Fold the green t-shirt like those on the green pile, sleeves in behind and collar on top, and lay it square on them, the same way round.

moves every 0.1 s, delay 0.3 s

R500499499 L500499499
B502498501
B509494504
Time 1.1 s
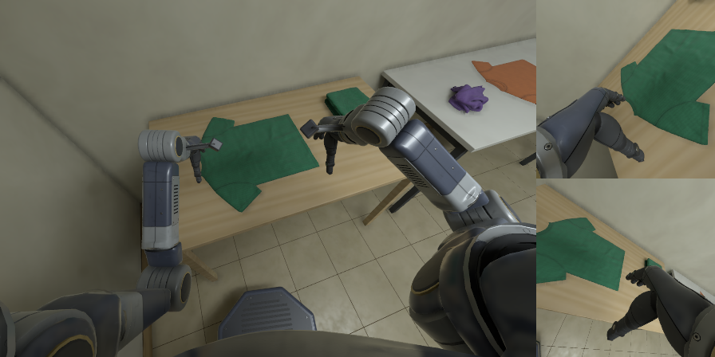C556 R535604341500600500490500599096t515488623i521606624m504606625r487607622l472604602e600593288 L445630353500600500510500400096t515512623i521394624m504394625r487393622l472396602e442625265

B518488508
B526481511
B533476514
R502502502 L502501502 B540471517
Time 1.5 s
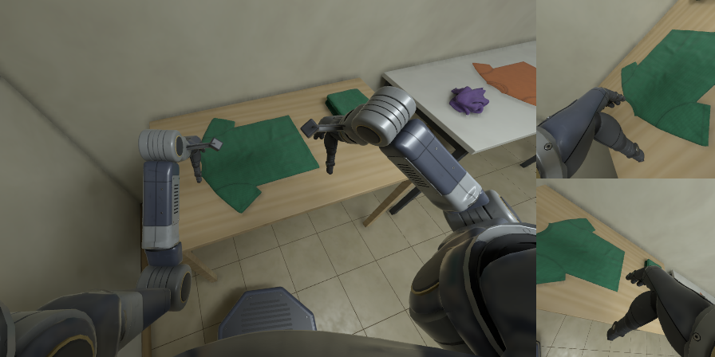C556 R535603342500600500490500599096t515488623i521606624m504606625r487607622l472604602e600593288 L446630354500600500510500400096t515512623i521394624m504394625r487393622l472396602e443625266

B546468520
B550465522
B552464523
B554463523
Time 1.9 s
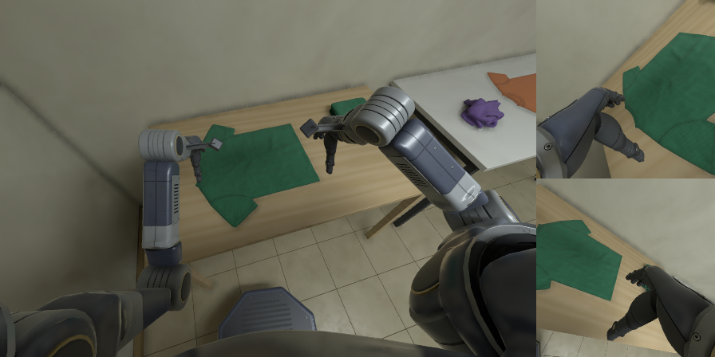C556 R535604342500600500490500599096t515488623i521606624m504606625r487607622l472604602e600593288 L445630354500600500510500400096t515512623i521394624m504394625r487393622l472396602e442625266

B554462523
B552463523
B549466522
B545469520
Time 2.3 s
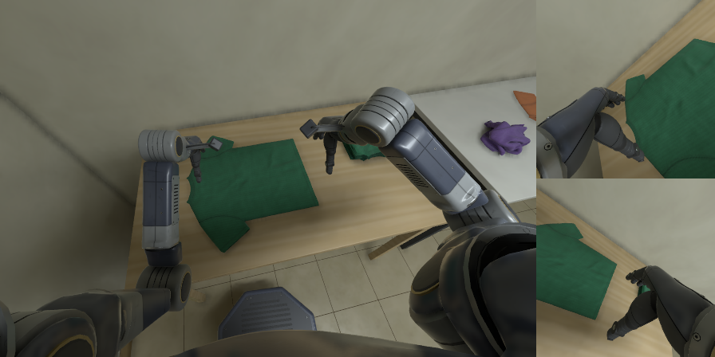C556 R535604342500600500490500599096t515488623i521606624m504606625r487607622l472604602e600593288 L445630353500600500510500400096t515512623i521394624m504394625r487393622l472396602e442625265

B539472517
B532476514
B525482511
B517488508
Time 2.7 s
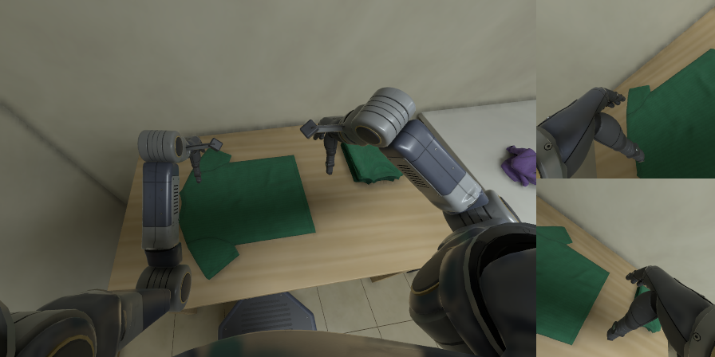C556 R535604341500600500490500599096t515488623i521606624m504606625r487607622l472604602e598593284 L445630353500600500510500400096t515512623i521394624m504394625r487393622l472396602e441625262

B509494504
hold
R498498497
hold
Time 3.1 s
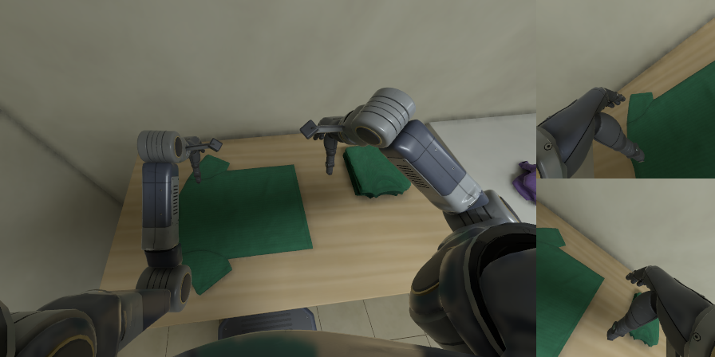C556 R535604341500600500490500599096t515488623i521606624m504606625r487607622l472604602e599593286 L445630352500600500510500400096t515512623i521394624m504394625r487393622l472396602e441625263

hold
hold
hold
hold
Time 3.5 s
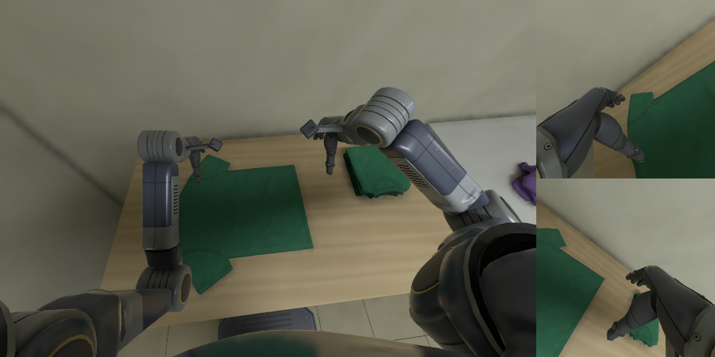C556 R535603342500600500490500599096t515488623i521606624m504606625r487607622l472604602e600593288 L445630353500600500510500400096t515512623i521394624m504394625r487393622l472396602e443625265

hold
hold
hold
Re493509500
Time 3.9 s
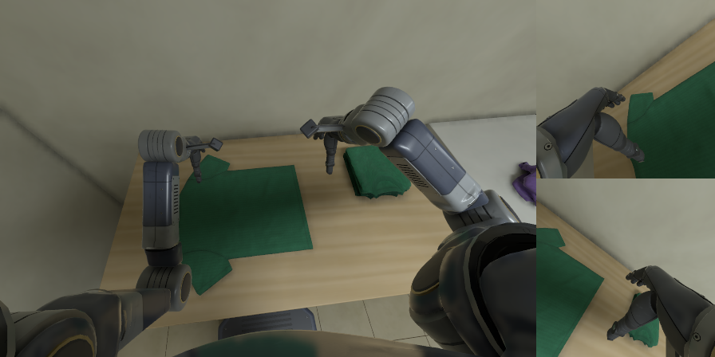C556 R535604341500600500490500599096t515488623i521606624m504606625r487607622l472604602e600593287 L445630353500600500510500400096t515512623i521394624m504394625r487393622l472396602e442625265

Re481523500
Re473530499
Re471529498
Re470525498
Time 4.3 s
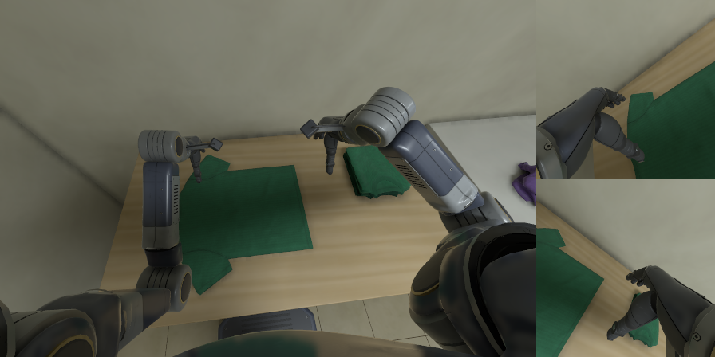C556 R535604341500600500490500599096t515488623i521606624m504606625r487607622l472604602e598594288 L445630353500600500510500400096t515512623i521394624m504394625r487393622l472396602e442625265

Re470523498
Re470520498
Re470517498
Re471515498
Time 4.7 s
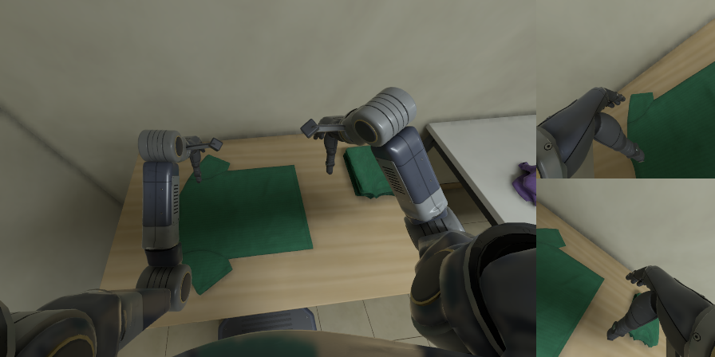C556 R535604341500600500490500599096t515488623i521606624m504606625r487607622l472604602e586607287 L445630353500600500510500400096t515512623i521394624m504394625r487393622l472396602e442625265

Rt500502501i500498501m500498500r500498500l500498501e472512498 Lt500498501i500502501m500502500r500503500l500502501
R499501498t500510501i500490501m500489500r500489500l500492504 L500500498t500490501i500510501m500511500r500511500l500508504
R499503497t500511501i500489501m500488500r500488500l500492504 L500501495t500489501i500511501m500512500r500512500l500508504
R500505496t500513500i500487500m500488500r500488500 L500503491t500487500i500513500m500512500r500512500
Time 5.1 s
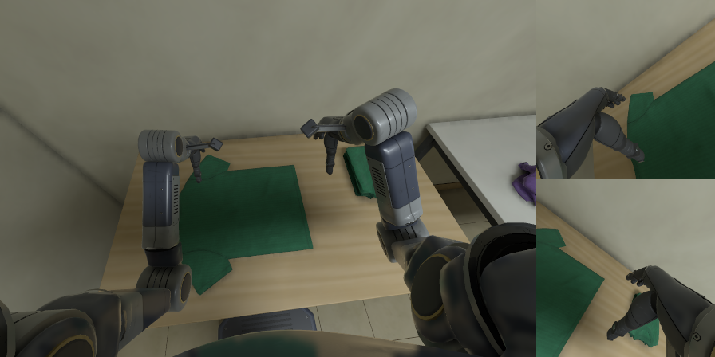C556 R535604341500600500490500599096t515488623i521606624m504606625r487607622l472604602e573615286 L445630353500600500510500400096t515512623i521394624m504394625r487393622l472396602e442625265

R500508494t500512500i500489500m500488500r500488500l501495503 L501505488t500488500i500511500m500512500r500512500l501505503
R498513491t500513500i500488500m500488500r500488500l501488503 L501508484t500487500i500512500m500512500r500512500l501512503
R498516490t500514500i500488500m500488500r500488500l500484503 L501510480t500486500i500512500m500512500r500512500l501516503
R498519489t500512500i500489500m500488500r500489500l500488501 L500511477t500489500i500511500m500512500r500511500l500512501
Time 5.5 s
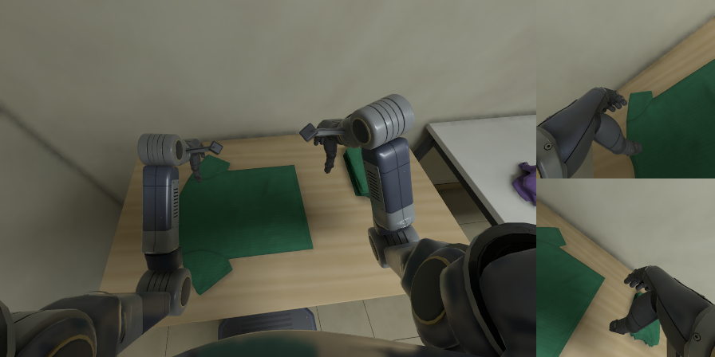C556 R535606340500600500490500600076t515501624i521592625m504593625r488593622l472596606e569617284 L445631351500600500510500400076t515499624i521408625m504407625r488407622l472404606e442625263

R498522488i500497500m500498500r500495500 L501513474t500492500i500503500m500502500r500505500
R498524486t500499500i500499500m500498500l500503499 L501515470t500501500i500501500m500501500l499497499
R497527485t500501500i500497500m500498500r500498500l500498500e476514456 L501516468t500499500i500503500m500502500r500502500l500502500
R497529484t501516497i500488498m500493499 L501517466t501484497i500512498m500508499
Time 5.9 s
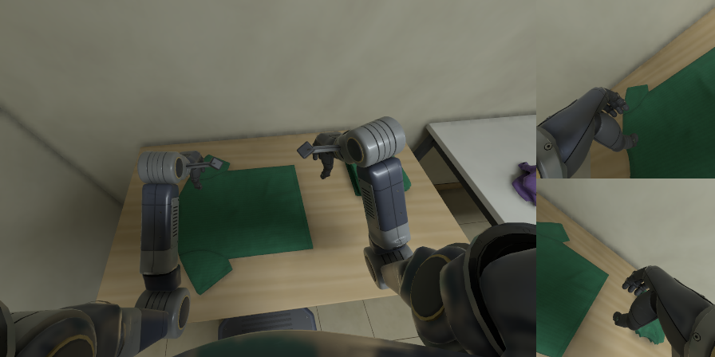C556 R534614337500600500490500600046t515517624i521577626m504578625r488578622l473580610e566623274 L446636342500600500510500401047t515484624i521423626m504422625r488422622l473420610e443628254

R497531482t500501500i500499500m500499500 L502519464t500499500i500501500m500501500
R497532482t500499500i500501500m500499500 L502520463t500501500i500499500m500501500
R497532482 L502520462
R498533482 L502520462
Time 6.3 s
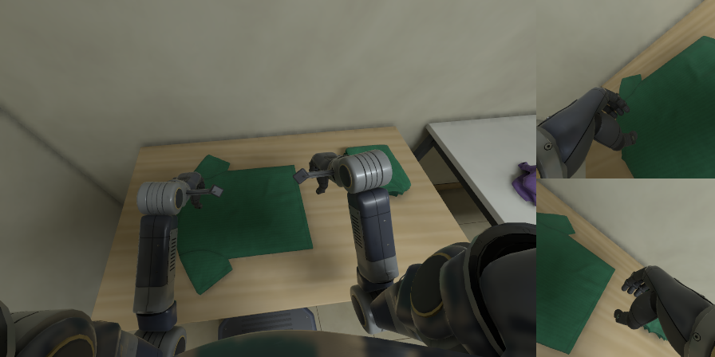C556 R533626330500600500490500600034t516524623i521571625m504575625r488576622l473578609e556629255 L446644328500600500510500401034t516476623i521429625m504426625r488424622l473422609e443629236

R498533483 L502520462
R497533483 L502519463
R497532482e488484464 L501519463
R498530483e501486469 L502518465
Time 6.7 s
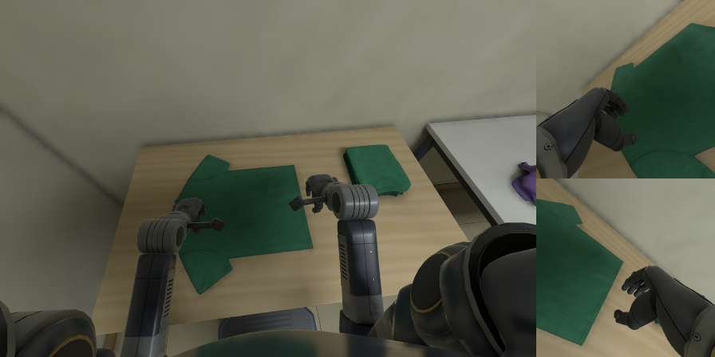C556 R532643322500600500490500600041t515519624i521575625m504575625r488576622l473578609e537625227 L447654310500600500510500401041t515481624i521425625m504425625r488424622l473422609e444623209

R498528485e505488475 L502518467
R499527486 L502517469
R499525487e501490482 L501515472
R498521488e503492486 L501513475
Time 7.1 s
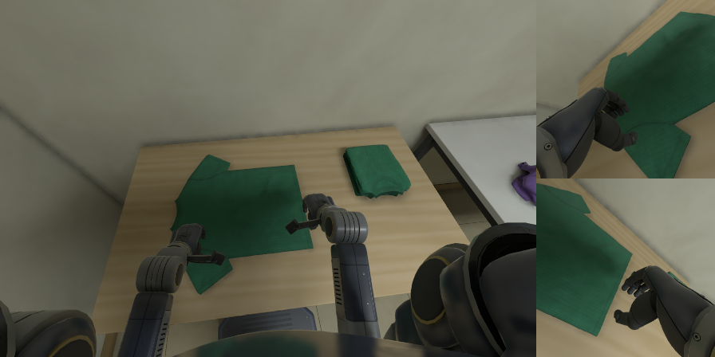C556 R531655316500600500490500600041t515519624i521575625m504575625r488576622l473578609e534620216 L447661296500600500510500400041t515481624i521425625m504425625r488424622l473422609e445615194

R498519490e501493489 L501512478
R499516492 L501510482
R499512494 L501508486
R500508496 L501505490
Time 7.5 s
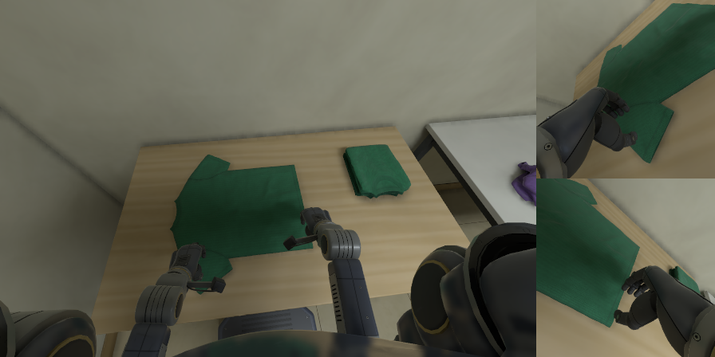C556 R530665311500600500490500600041t515519624i521575625m504575625r488576622l473578609e535615208 L447667284500600500510500400041t515481624i521425625m504425625r488424622l473422609e445603183

R500505497 L501503494
hold
R500501500
hold
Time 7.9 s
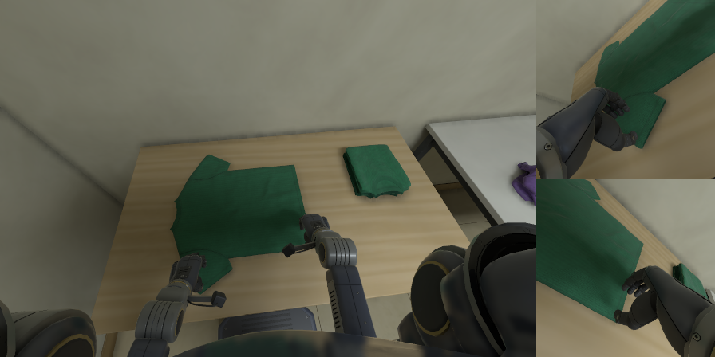C556 R530670308500600500490500600041t515519624i521575625m504575625r488576622l473578609e535613205 L448670278500600500510500401041t515481624i521425625m504425625r488424622l473422609e446597178

hold
R500501500 L500501500
R500503500 L500503500
R500506501 L501507500
R500509501 L502509500
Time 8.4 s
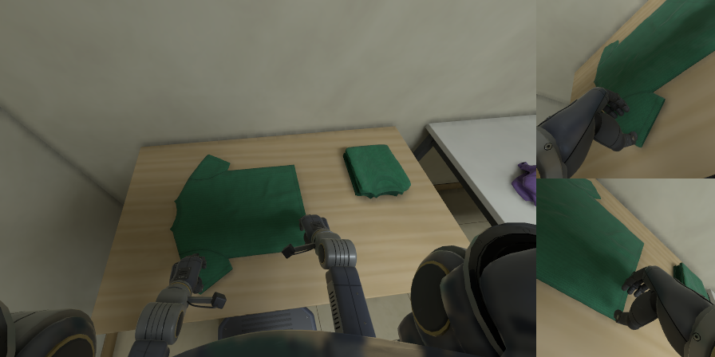C556 R529671308500600500490500600041t515519624i521575625m504575625r488576622l473578609e535613205 L448671278500600500510500401041t515481624i521425625m504425625r488424622l473422609e446597178

R500511501 L502510500
R500512501 L501511500
R500511500 L501511500
R500509500 L501510500
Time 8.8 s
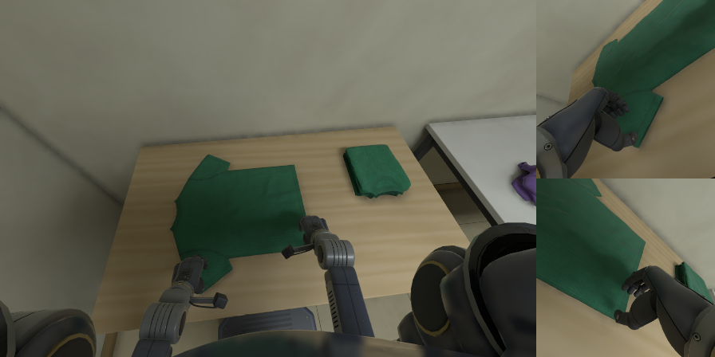C556 R529674309500600500490500600041t515519624i521575625m504575625r488576622l473578609e535614206 L448674278500600500510500400041t515481624i521425625m504425625r488424622l473422609e447598178

R500507501 L501507501
R501504501 L501504500
R501502500 L500502500
hold
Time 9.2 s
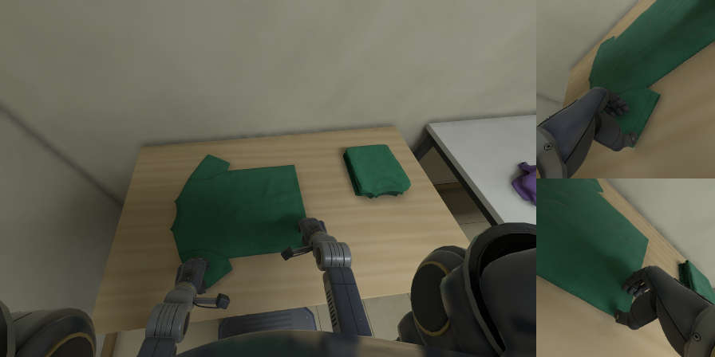C556 R529678309500600500490500600041t515519624i521575625m504575625r488576622l473578609e535614207 L449679278500600500510500400041t515481624i521425625m504425625r488424622l473422609e447600180

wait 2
R500501500 L500501499
R500502500 L500502499
R500502500 L500502500
R500503500 L501502500
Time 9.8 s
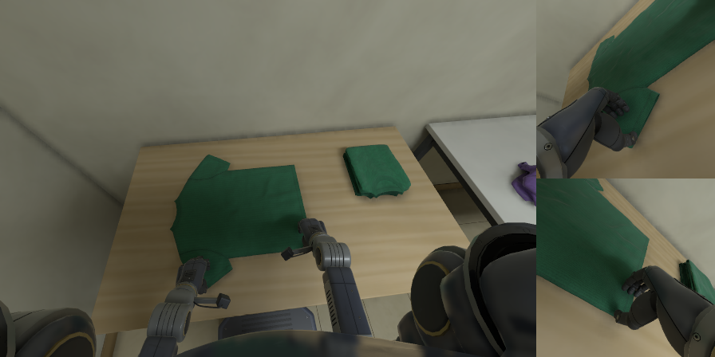C556 R529679309500600500490500600041t515519624i521575625m504575625r488576622l473578609e535615207 L449679279500600500510500400041t515481624i521425625m504425625r488424622l473422609e447600180

Ri500501500
R500502499
Rm500501501 L500502500i500499500
Rm500501501 Lm500499500
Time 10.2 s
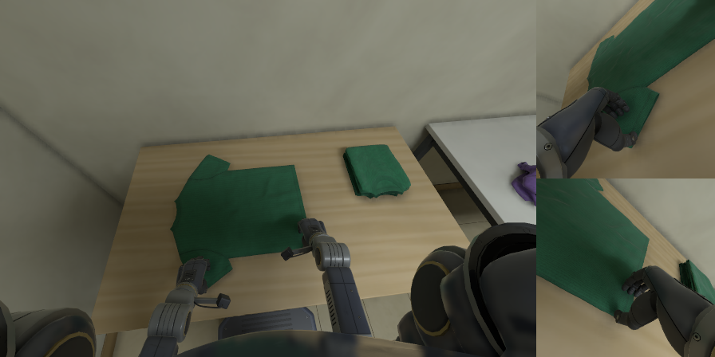C556 R529680310500600501490499600040t515519624i521574625m504574625r488576622l473578609e535615207 L449680279500600500510500400041t515481624i521425625m504425625r488424622l473422609e448600180

Rt500503500i500497500m500497500r500496500l500497500 Lt500497500i500503500m500504500r500504500l500503500
R500502501t500504500i500496500m500495500r500495500l500496500 L500502501t500496500i500504500r500505500
R500502502r500495500 L500502502r500505500l500504500
R500502502t500504500i500496500m500495500r500495500l500496500 L500502502t500496500i500504500m500505500r500505500l500504500
R500502501i500496500m500496500r500495500l500496500 L500502502t500496500i500504500r500505500l500504500
R500502501t500503500m500496500r500495500l500496500 L500502502i500504500m500504500r500505500l500504500
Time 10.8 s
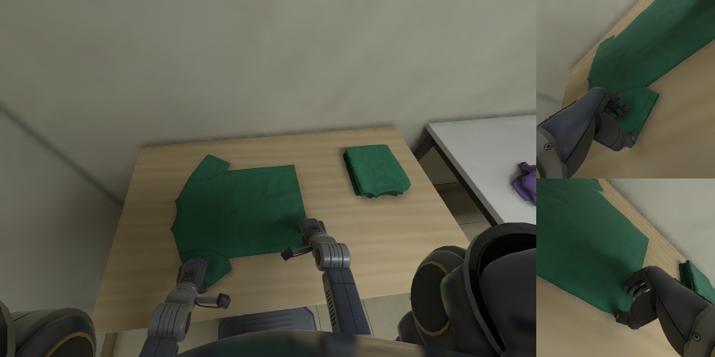C556 R529680310500600501490499600037t515521624i521573625m504573625r488573622l472576609e535615207 L449680279500600500510500401038t515480624i521427625m504427625r488427622l473424609e448601181

R500502502t500504500i500496500m500496500r500495500l500495500 L500502502t500496500i500504500m500505500r500505500l500505500
R500502502i500496500m500496500r500495500l500495500 L500502502t500496500i500504500r500505500l500505500
R500502502t500504500m500496500r500495500l500495500 L500501502t500496500i500504500m500505500r500505500l500505500
R500502502t500504500i500496500m500496500r500494500l500494500 L500501502t500496500i500504500m500505500r500505500l500505500
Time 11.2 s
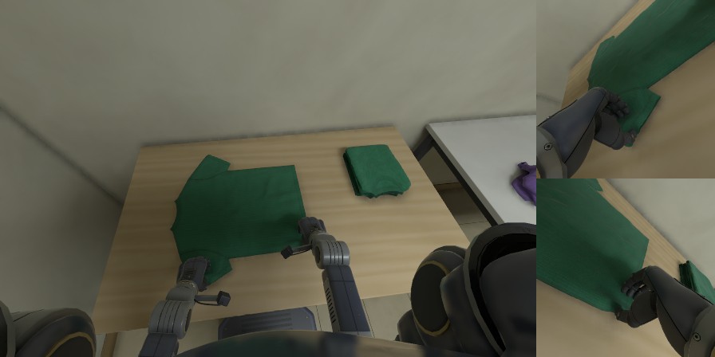C556 R529680311500600501490499600029t515524624i521568625m504568625r488567622l472571609e535615208 L448680280500600500510500401030t515477624i521432625m504432625r488433622l473429609e447602181

R500502502t500504500i500496500m500496500r500494500l500494500 L500502502t500495500i500504500m500505500r500505500l500506500
R499502502t500504500m500496500r500494500l500494500 L500502502t500495500i500504500m500505500r500505500l500506500
R499502502t500504500i500496500m500496500r500494500l500494500 L500501502t500495500i500504500m500505500r500505500l500506500
R500502502t500505500m500496500r500494500l500494500 L500501502t500495500i500504500m500505500r500505500l500506500
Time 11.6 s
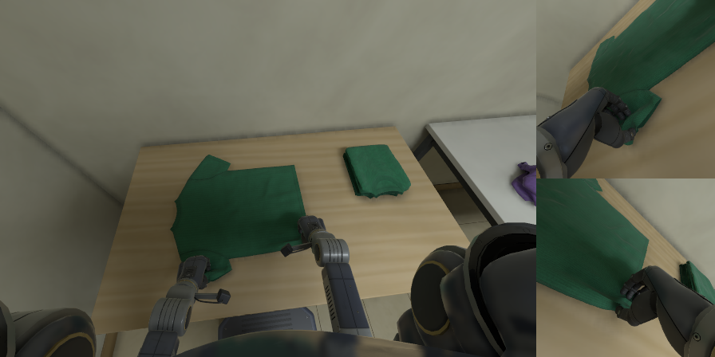C556 R529680312500600501490499600021t515528624i521564625m504563625r488561622l472565610e536616209 L448680281500600500510500401022t515474624i521436625m504437625r488439622l472435610e447603182

Rt500505500i500497501m500496501r500494500l500494500 L500502503t500495500i500504500m500505500r500505500l500506500
R500502501t499505500i500497501m500496501r500494499l501494500 Lt500495500i500504500m500505500r500506500l500506500
R500502500t499506500i500496500m500496500r500495499l501494500 Lt501494500i500504500m500505500r500506500l501506500
Rt500506500i500494500m500495500 Lt501494500i500504500m500505500l501505500
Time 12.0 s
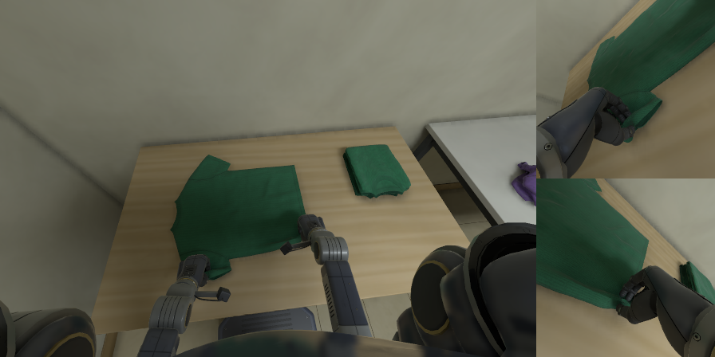C556 R529680313500600501490499600012t516532624i521559625m504558625r488554622l472557610e536617210 L448680282500600500510500401012t515469624i521441625m504442625r488445622l472442610e447603183

Rt500507500i500494500m500495500 Lt500494500i500505500m500505500
Rt500508500i500494500m500495500 Lt500493500i500505500m500505500
Ri500493498m500494499 L500502499t500492499i500505499
Rt501513496i500492497m500496498 Lt500494499m500502499
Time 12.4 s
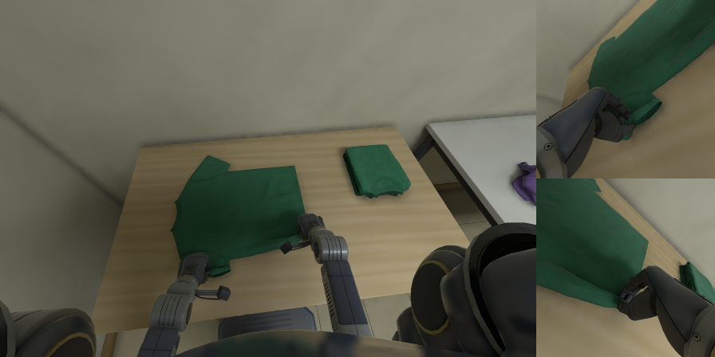C556 R529680313500600501490499600004t515536625i521555626m504554625r487547621l473550610e536617211 L448680283500600500510500400002t515463625i521446625m504448626r487452622l472450610e447604183

Rt503529488i498484494m501492496 Lt502480493i499510496m500506497
Rt505542477i497477489m501488493 Lt504466484i498518492m501510494
Rt506546474i497475488m501487493 Lt506456475i498524489m501513493
Li497524488
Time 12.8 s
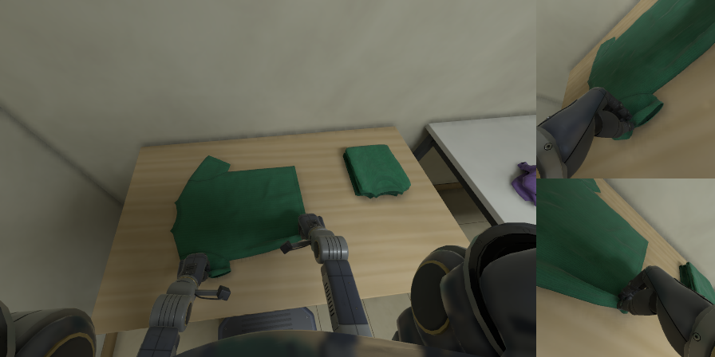C556 R529679313500600501490499600000t515537627i522552626m504552627r487547621l473549610e536617211 L448680283500600500510500400000t515462626i521448626m504450626r488453622l473451610e447604183

Rt506544475
Rt506544475
hold
hold
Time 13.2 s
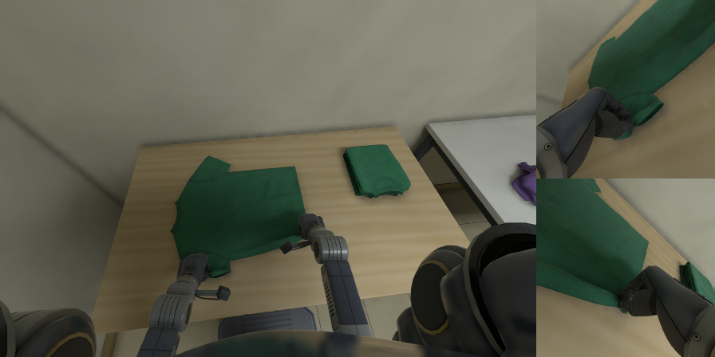C556 R529679313500600501490499600000t515539626i522551626m503551626r487547621l473549610e536617211 L448680283500600500510500400000t516460625i521448626m506451626r488453622l473451610e447604183

R500502500499500500500 L501500501
R500501500498500500500 L500498503499501499500
R500499501497500499500 L500494507498501499500
R500498503496500499500 L500489509496500500500
R500496504495500500500 L499486512495500500500
R500494505495500500500m502487493 L498484515494500499500
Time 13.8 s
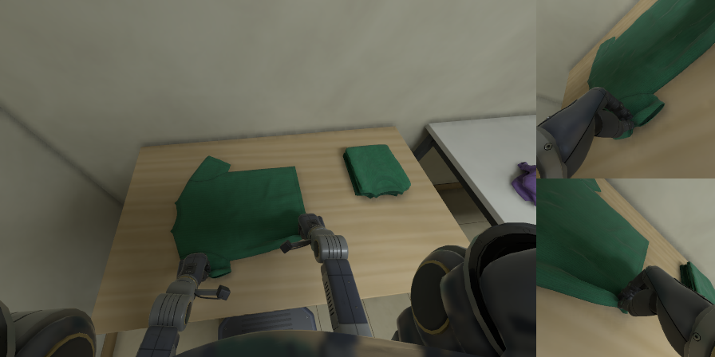C556 R529679313500600499490501600000t515539626i522551626m503551626r487547621l473549610e536618212 L448679283501600499509499400000t516460625i522448626m507450626r488453622l473451610e445605184

R499493505494500499500 L498481517494500499500
R500493506493500499500 L498480518493500499500
R500493507492500499500 L498481519492500499500
R500493506492500499500 L499482520492500500500
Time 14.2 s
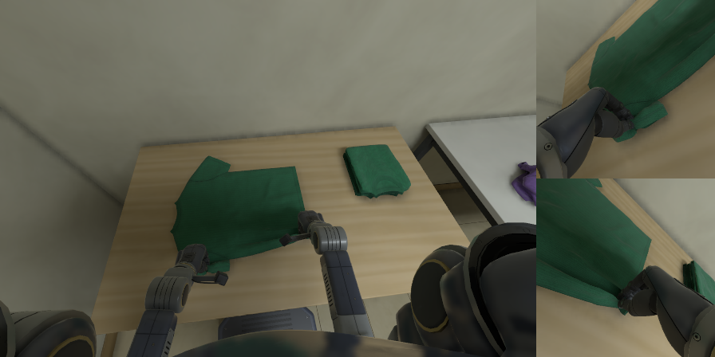C556 R529678314501600492490508599000t515540625i522551626m503551626r487547621l473549610e537620215 L448674288501600492509492401000t516460625i522448626m507450626r488453622l473451610e444610189

R500494506492500499500 L499483520492500500500
R499495506492500500500 L498485520491500499500
R499496506492500500500 L498488519491500499500
R499496505492500499500 L498491517492500499500
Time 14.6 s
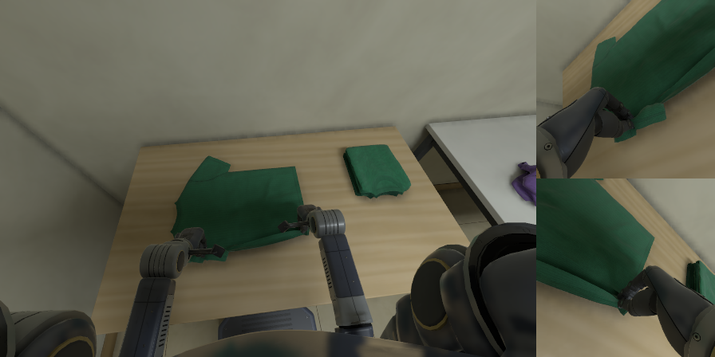C556 R529675317502598481490519598000t515540625i522551626m506551626r487547621l473549610e540625224 L447665296502598481509481402000t516460625i522448626m507450626r488453622l473451610e444620203

R500497504493500499500 L498494515494500499500
R500498504494500499500 L498496514494500499500
R500498503495500499500 L498498511495500500500
R500499502496500500500 L499500509496500500500
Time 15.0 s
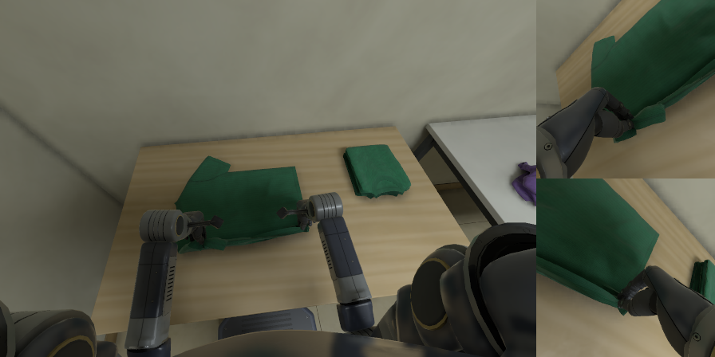C556 R528672319503595468491532594000t515540625i522551626m506551626r487547621l473549610e546628237 L446659305503595468509467406000t516459625i522448626m507450626r488453622l473451610e444628225

R500500501 L500500506
R500500500499500500500 L500499503499500500500
hold
hold
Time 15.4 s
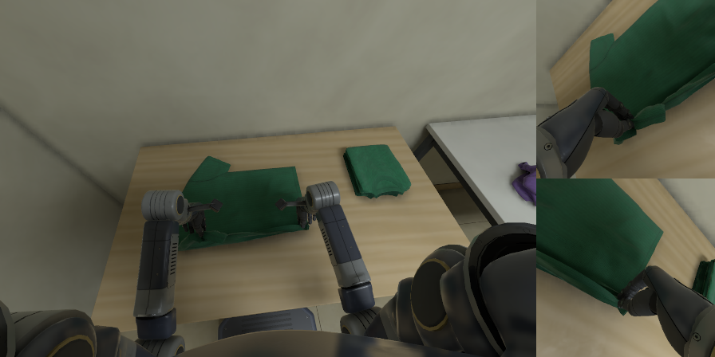C556 R528672320504592461491539592000t515540625i522551626m506551626r487547621l473549610e548629242 L446659309504592461509461408000t516459625i522448626m507450627r488453622l473451610e444629233

R500499500500500500500
L500500500
hold
hold
